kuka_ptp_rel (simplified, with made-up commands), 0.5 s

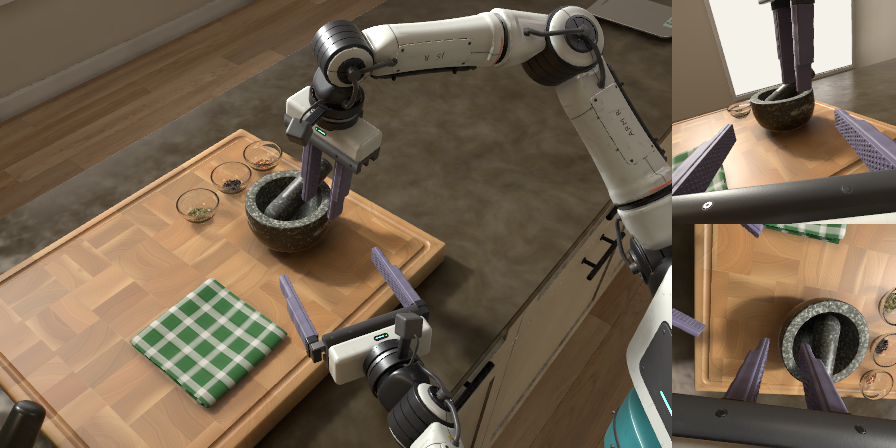R joints -31 139 36 75 -57 90 -31, 508 -401 150, 10 -11 -99, 70 -70 15, 39. L joints 98 3 -105 88 -31 -14 -50, 500 -291 114, 32 -94 -8, -95 -32 -2, 128. Torso joints 260. Camera 541 314 796, -5 -72 -70, -100 8 0

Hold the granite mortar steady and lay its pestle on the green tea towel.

R: PTP_REL {A1 -0.20, A2 0.01, A3 -0.36, A4 0.28, A5 -0.14, A6 -0.84, A7 0.84}
L: PTP_REL {A1 -0.92, A2 -0.54, A3 0.32, A4 -0.52, A5 0.11, A6 -1.02, A7 0.15}
